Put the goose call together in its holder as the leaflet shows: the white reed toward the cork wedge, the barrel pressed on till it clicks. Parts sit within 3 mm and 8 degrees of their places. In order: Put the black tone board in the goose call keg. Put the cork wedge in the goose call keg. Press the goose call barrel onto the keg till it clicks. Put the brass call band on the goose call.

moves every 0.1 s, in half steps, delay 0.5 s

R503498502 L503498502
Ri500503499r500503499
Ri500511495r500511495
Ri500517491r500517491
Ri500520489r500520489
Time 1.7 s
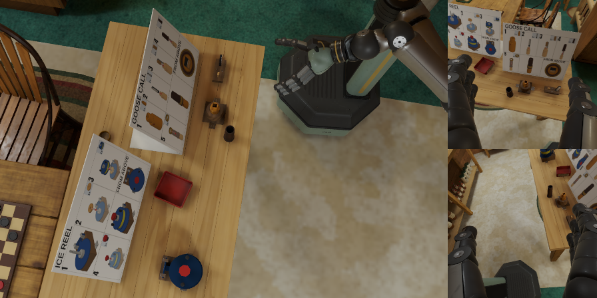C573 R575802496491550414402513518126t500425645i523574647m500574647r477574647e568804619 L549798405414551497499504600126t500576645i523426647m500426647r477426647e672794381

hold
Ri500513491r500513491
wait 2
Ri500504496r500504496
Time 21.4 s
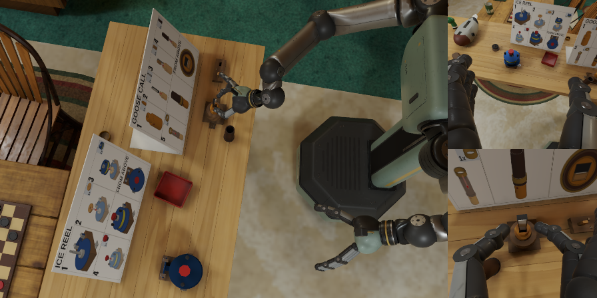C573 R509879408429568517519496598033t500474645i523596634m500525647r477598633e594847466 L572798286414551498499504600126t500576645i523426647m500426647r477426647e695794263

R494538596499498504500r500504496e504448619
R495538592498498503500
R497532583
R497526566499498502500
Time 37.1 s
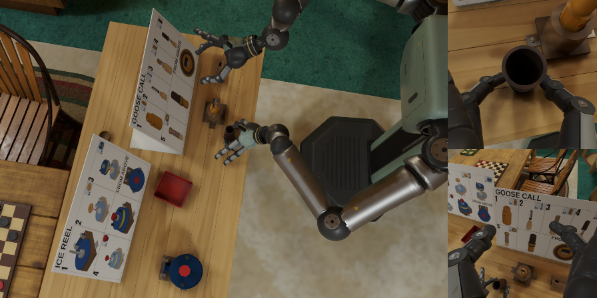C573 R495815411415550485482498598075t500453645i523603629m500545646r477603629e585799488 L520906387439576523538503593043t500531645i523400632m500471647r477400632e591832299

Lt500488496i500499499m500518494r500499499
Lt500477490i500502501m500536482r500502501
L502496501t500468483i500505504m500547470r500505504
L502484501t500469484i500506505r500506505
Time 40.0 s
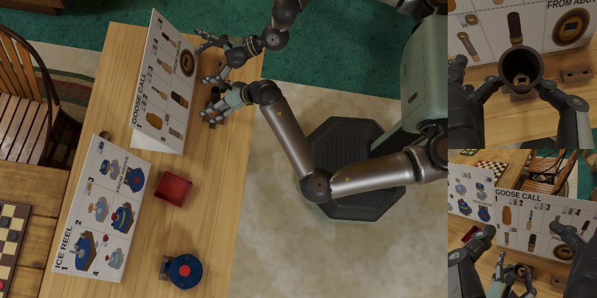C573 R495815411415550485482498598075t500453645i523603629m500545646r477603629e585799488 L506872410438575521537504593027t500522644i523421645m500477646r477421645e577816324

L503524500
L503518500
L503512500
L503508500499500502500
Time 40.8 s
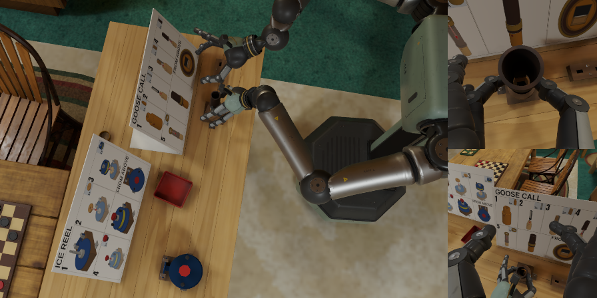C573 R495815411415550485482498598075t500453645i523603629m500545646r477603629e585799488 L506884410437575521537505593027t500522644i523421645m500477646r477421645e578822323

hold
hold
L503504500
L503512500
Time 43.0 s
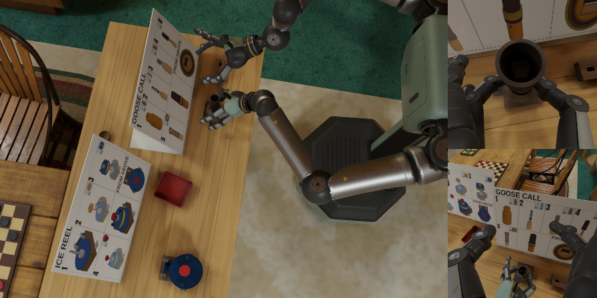C573 R495815411415550485482498598075t500453645i523603629m500545646r477603629e585799488 L506893410436574521536505593027t500521644i523422645m500477646r477422645e579826324

Lt500504500i500499499m500497499r500499499
Lt500511500i500488493m500492499r500488493
Lt500516500i500484490m500488499r500484490
L510494497t500515501i500486492m500488500r500486492
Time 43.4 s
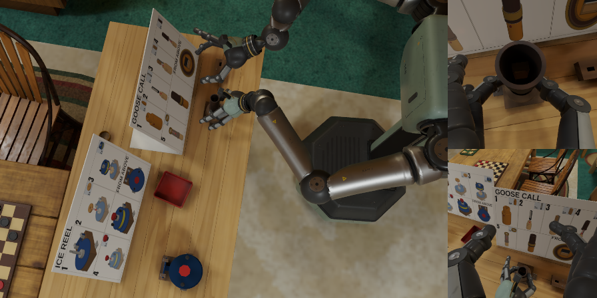C573 R494815411415550485482498598075t500453645i523603629m500545646r477603629e585799488 L505893410437575521537505593031t500524644i523421645m500475647r477421645e579825324

L522488494t500514501i500488492m500489501r500488492
L538478486t500511501i500491494m500490501r500491494
L557470481i500493494r500493494
L567466466i500495496r500495496
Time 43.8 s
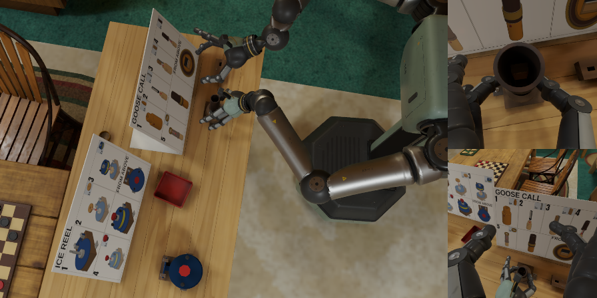C573 R494815411415550485482498598075t500453645i523603629m500545646r477603629e585799488 L505893410437575521537505593037t500527644i523420644m500472646r477420644e579825324

L569470447
L560478428
L546488414
L535494406
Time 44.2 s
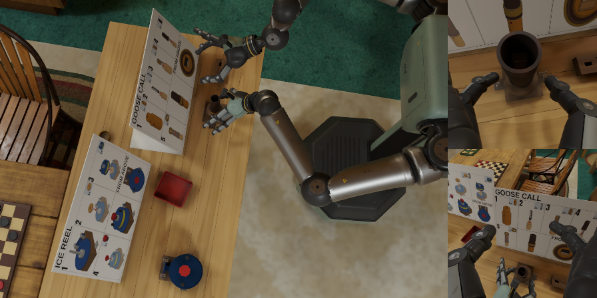C573 R494815411415550485482498598075t500453645i523603629m500545646r477603629e585799488 L510891408437575521537505593067t500543645i523403634m500458647r477403634e579825321

L530498402
L526498407
L523500417
L520500435
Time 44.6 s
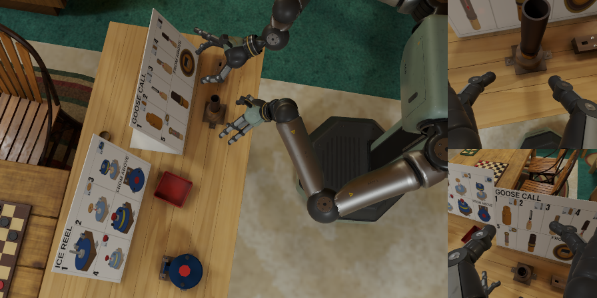C573 R495815411415550485482498598075t500453645i523603629m500545646r477603629e585799488 L524884398437575521537505593074t500547645i523397629m500455647r477397629e584823308

L516498457
L508498476
hold
hold
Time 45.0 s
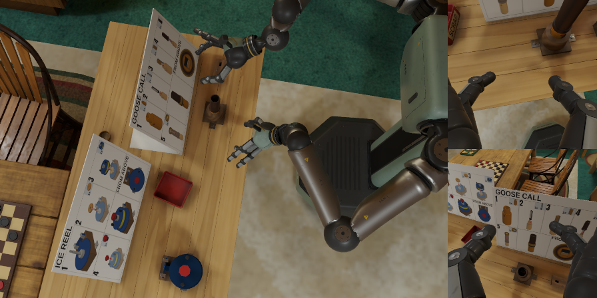C573 R495815411415550485482498598075t500453645i523603629m500545646r477603629e585799488 L530884377437575521537505593075t500547645i523398629m500454647r477398629e595821289

hold
hold
B500499501
B500494504
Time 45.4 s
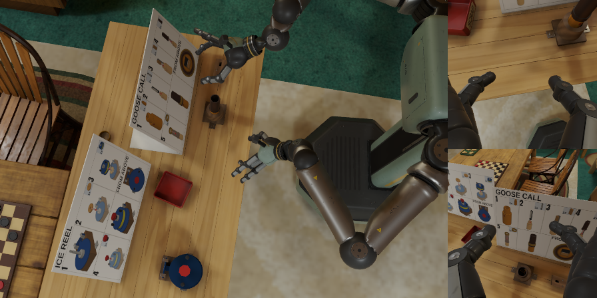C573 R495815411415550485482498598075t500453645i523603629m500545646r477603629e585799488 L533884366437575521537505593075t500547645i523398629m500454647r477398629e603819279

B501488509
B501481515
B501475520
B502470524
B503464528
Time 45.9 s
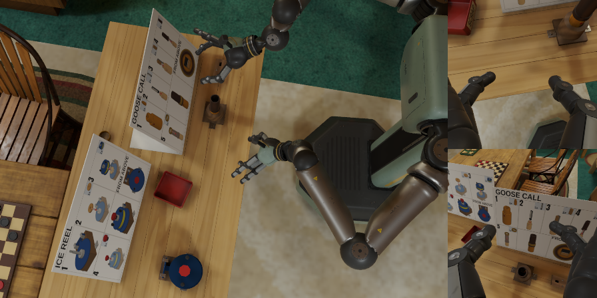C573 R495815411415550485482498598075t500453645i523603629m500545646r477603629e585799488 L533884366437575521537505593075t500547645i523398629m500454647r477398629e603819279

B503458533
B503454537
B504449540
B505444544
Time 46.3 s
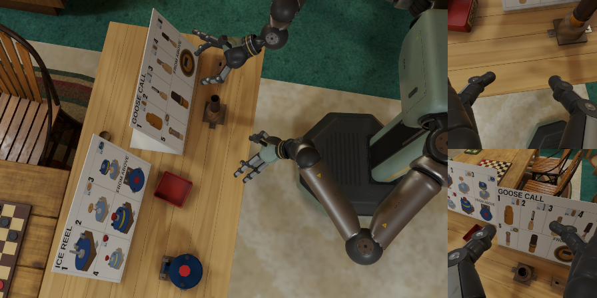C573 R494815411415550481477498597075t500453645i523603629m500545646r477603629e580799493 L535884367436575518532505595075t500547645i523398629m500454647r477398629e610819286

B505440548
B505437550
B506433553
B506432554
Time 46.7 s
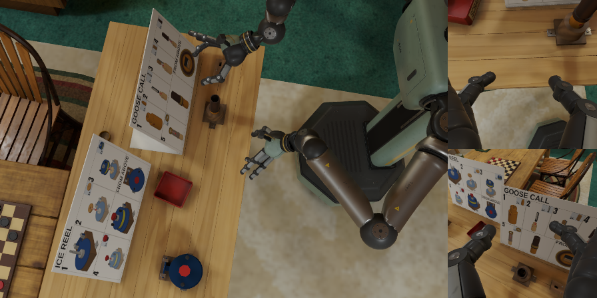C573 R494815410417550473468498595075t500453645i523603629m500545646r477603629e573799499 L538884371435575512523505597075t500547645i523398629m500454647r477398629e619819295

B506430556
B507428557
B507427557
B507427558
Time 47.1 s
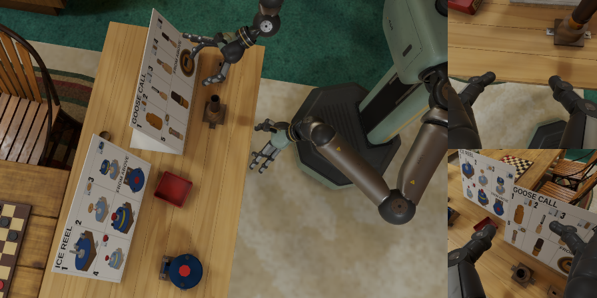C573 R493815409422550462455498589075t500453645i523603629m500545646r477603629e559799508 L542884376434575503509505599075t500547645i523398629m500454647r477398629e634819313

B507428557
B507428557
B506430556
B506431555
